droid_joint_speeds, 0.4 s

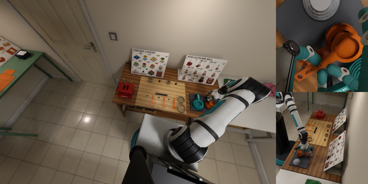R joints 35 67 68 -4 42 -130, 601 -390 91, 1 -7 -100, -14 99 -7, 16, tips 0 -16 132, 94 -31 143, 9 13 132, -9 13 131, -94 -31 143. Torso joints 886. Base. Camera 5 204 964, 45 15 -88, 31 -95 0

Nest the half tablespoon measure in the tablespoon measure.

[0.00, 0.11, -0.07, 0.00, -0.04, 0.01, 0.92, 0.000, 0.000, 0.000, 0.000, 0.000, 0.000, 0.000, 0.000, 0.000, 0.000, 0.000, 0.000, 0.000, 0.000, 0.000, 0.000, 0.000, 0.000, 0.000]
